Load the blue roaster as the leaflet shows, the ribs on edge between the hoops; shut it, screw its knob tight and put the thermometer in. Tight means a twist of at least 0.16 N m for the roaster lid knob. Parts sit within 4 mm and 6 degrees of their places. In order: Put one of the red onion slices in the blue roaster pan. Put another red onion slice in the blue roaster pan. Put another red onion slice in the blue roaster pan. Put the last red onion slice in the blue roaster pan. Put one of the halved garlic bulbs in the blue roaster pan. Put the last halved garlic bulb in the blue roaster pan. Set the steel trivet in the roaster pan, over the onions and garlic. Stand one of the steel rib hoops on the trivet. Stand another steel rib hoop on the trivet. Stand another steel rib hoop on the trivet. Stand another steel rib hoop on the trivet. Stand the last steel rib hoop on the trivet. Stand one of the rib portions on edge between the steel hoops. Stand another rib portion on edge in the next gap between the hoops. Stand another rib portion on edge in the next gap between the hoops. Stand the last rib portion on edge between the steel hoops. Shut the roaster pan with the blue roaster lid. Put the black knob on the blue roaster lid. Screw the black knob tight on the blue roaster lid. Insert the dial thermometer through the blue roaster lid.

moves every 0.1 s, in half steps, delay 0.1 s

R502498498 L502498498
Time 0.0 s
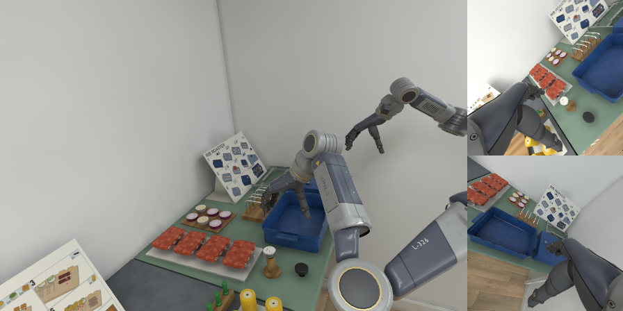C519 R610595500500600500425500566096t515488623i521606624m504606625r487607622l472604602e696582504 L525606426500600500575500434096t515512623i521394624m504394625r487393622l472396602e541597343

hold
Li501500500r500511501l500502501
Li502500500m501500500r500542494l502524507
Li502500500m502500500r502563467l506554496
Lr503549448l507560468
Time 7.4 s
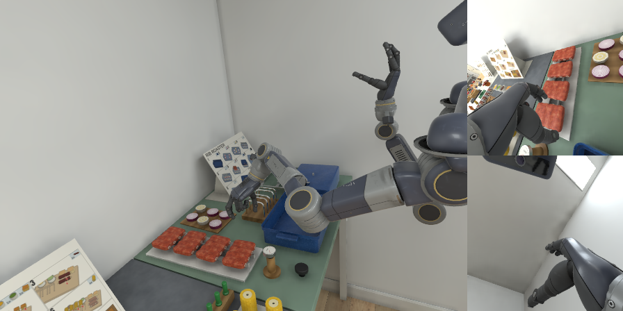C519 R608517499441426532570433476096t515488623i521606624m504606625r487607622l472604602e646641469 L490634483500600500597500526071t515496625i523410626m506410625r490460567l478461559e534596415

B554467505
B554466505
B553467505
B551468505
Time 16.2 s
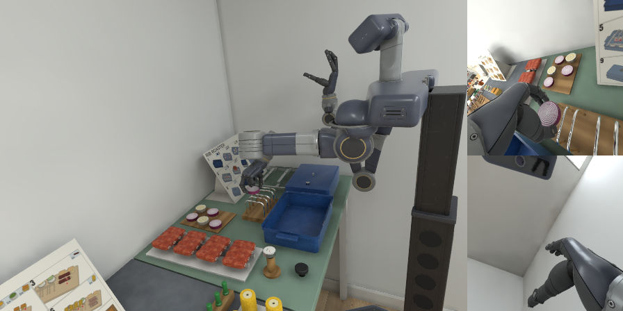C519 R585517558440426530571433478096t515488623i521606624m504606625r487607622l472604602e624641529 L509639533500600500596500529049t516486624i524422626m506422625r490457556l478458551e508569472

L607500491e521488550
L607500491e526476557
L600502490e530476557
L588506489e531478553
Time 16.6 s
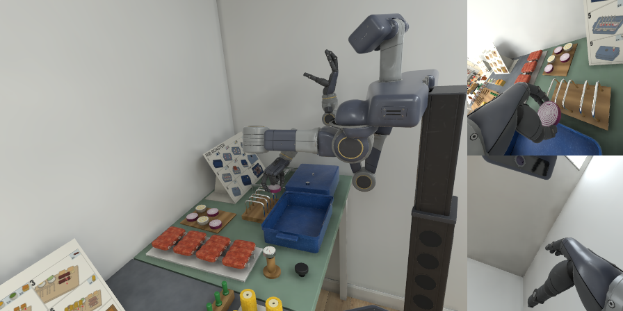C519 R585518558440426530571433479096t515488623i521606624m504606625r487607622l472604602e624642529 L533639531499600500596500529049t516486624i524422626m506422625r490457556l478458551e514565483

Re502496498 L569520493e531494547
L551538495e526518539
L535548496e519532528
L518550498
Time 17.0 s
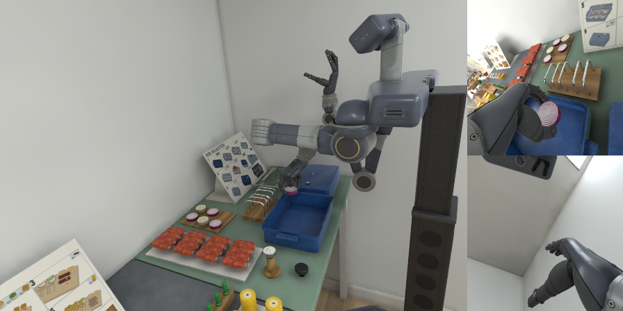C519 R585517558440426530571433479096t515488623i521606624m504606625r487607622l472604602e624641529 L547645529500600500596500530049t516486624i524422626m506422625r490457556l478458551e520567492

L510554497
L504556496
L502550498
L500538498e507516507
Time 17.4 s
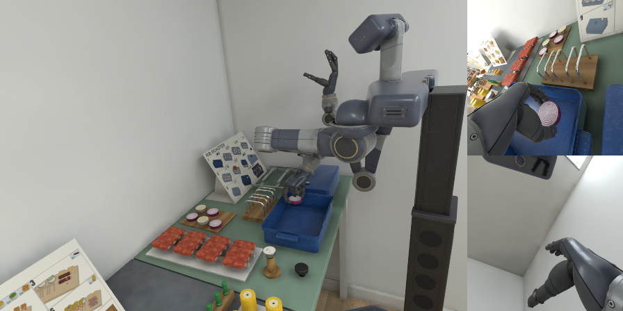C519 R585517558440426530571433479096t515488623i521606624m504606625r487607622l472604602e624641528 L548658529500600500596500530049t516486624i524422626m506422625r490457556l478458551e521575494

L502522498e506510505
Le500502500
hold
hold
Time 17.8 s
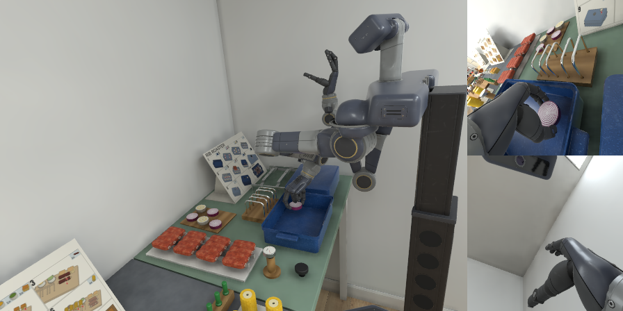C519 R585517558440426530571433479096t515488623i521606624m504606625r487607622l472604602e624641528 L548662529500600500596500530049t516486624i524422626m506422625r490457556l478458551e522576495

L500514498
L498530498
L498534498
L498530498
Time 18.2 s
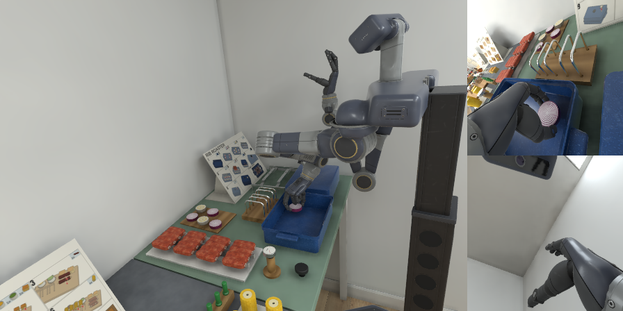C519 R585517558440426530571433479096t515488623i521606624m504606625r487607622l472604602e624641528 L548666529500600500596500530049t516486624i524422626m506422625r490457556l478458551e523580495

L500516498
hold
hold
L502500498t500489499i499505499m500506499
